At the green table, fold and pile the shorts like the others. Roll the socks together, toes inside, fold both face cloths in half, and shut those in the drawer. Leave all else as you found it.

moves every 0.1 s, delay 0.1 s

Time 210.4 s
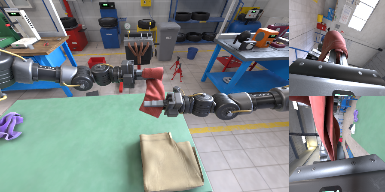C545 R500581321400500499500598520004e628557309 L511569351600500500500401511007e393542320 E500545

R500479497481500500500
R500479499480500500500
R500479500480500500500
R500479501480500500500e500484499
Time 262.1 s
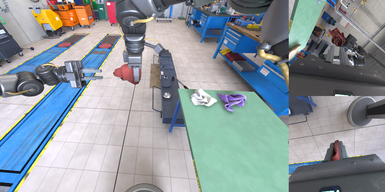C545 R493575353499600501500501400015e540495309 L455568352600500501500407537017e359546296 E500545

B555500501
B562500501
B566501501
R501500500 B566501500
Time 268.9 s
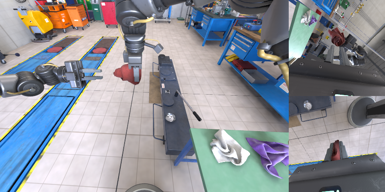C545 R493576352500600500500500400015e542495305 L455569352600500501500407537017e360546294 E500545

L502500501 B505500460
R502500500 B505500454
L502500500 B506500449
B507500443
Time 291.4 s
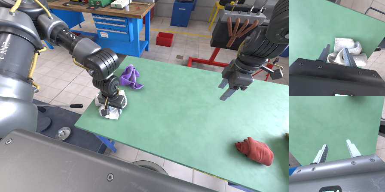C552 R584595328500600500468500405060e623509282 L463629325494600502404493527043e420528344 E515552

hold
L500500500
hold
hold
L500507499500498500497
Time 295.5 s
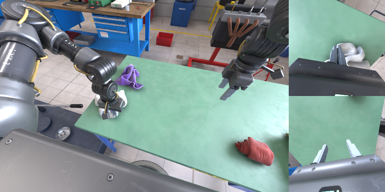C552 R584595328500600500468500405060e622509282 L462635325499600500403499523003e414534345 E515552

L509467507500512499500
L511462508500514500500
L511461507500515500500
L510461508500515500500
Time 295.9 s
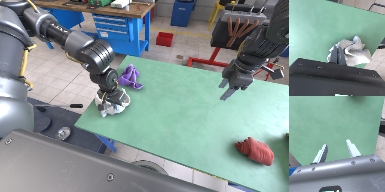C552 R584595328500600500468500405060e622509282 L466620328500600500408500540003e414522341 E515552

L510462508500515500500
L510462508500515500500e501470487
L510462508500514500500e501471486
L511461508500514500500e501474486
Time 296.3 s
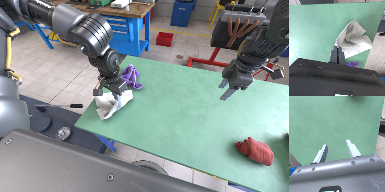C552 R584595328500600500468500405060e623509282 L470605331500600500419500558003e414510335 E515552

L511462508500515500500e503477487
L513465508500516500500e507478488
L517467509500517500500
L518469509500517500500
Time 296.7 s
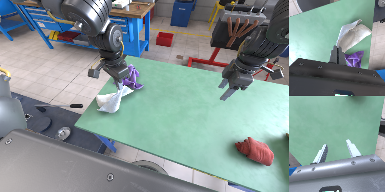C552 R584595328500600500468500405060e623509282 L476590335500600500434500575003e417501330 E515552

L519469509500517500500
L519469509500517500500
L518469509500517500500
L518469510500517500500
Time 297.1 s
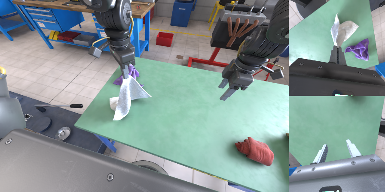C552 R584595328500600500468500405060e623509282 L483577338500600500453500588003e423494327 E515552

L518468509500517500500e520480486
L518469509500517500500e522474480
L519469509501517500500e523475478
L520473508501518500500e524481482
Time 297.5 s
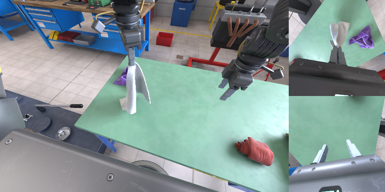C552 R584595328500600500468500405060e623509282 L491564342500600500476500597003e432485320 E515552

L520477506500518500500
L521479506500519500500
L521479506500519500500
L521479505500518500500
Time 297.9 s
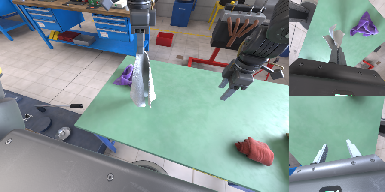C552 R584595328500600500468500405060e623509282 L500554345500600500502500600003e442479314 E515552

L521479505500518500500
L520479505500518500500
L519480506500518500500
L512488504500511500500
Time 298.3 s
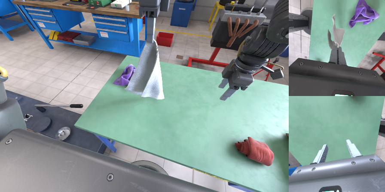C552 R584595328500600500468500405060e622509282 L507547347500600500524500597003e451477310 E515552

L505495501
L500500500500501499500
hold
hold
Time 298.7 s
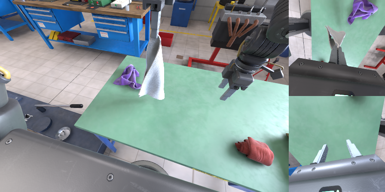C552 R584595328500600500468500405060e623509282 L509545348500600500531500595003e456476307 E515552

hold
hold
L500499499
L500499499
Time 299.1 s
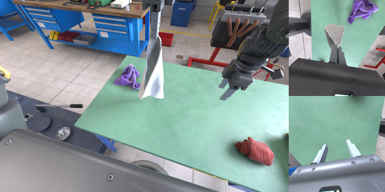C552 R584595328500600500468500405060e622509282 L509545348500600500531500595003e456476307 E515552

L500500499
hold
hold
hold
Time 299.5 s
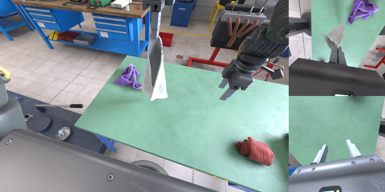C552 R584595328500600500468500405060e622509282 L509545347500600500531500595003e456476307 E515552

E497498
E480487
E456471
E439460
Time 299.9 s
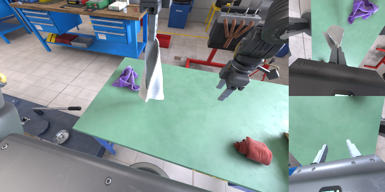C549 R578595333500600500475500403060e619510290 L502545347500600500525500597003e451477304 E511550

E443462
hold
hold
hold
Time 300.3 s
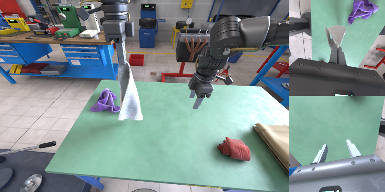C542 R558598344500600500493500400060e606512309 L481548344501600500506500600003e439479292 E501542

hold
hold
hold
hold
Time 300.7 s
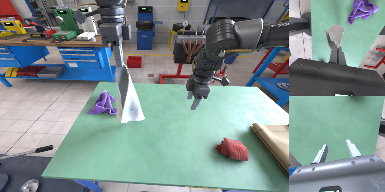C542 R557598345500600500494500400060e606512310 L480548344501600500505500600003e438479291 E500542

hold
hold
hold
hold
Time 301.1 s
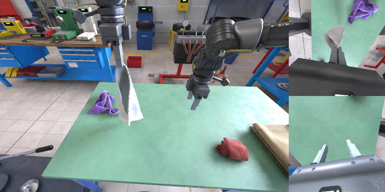C542 R557598345500600500494500400060e606512311 L480548344501600500505500600003e438479291 E500542

hold
hold
hold
hold
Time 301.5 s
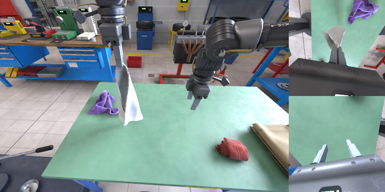C542 R557598345500600500494500400060e606512311 L480548344501600500505500600003e438479291 E500542

hold
hold
hold
hold
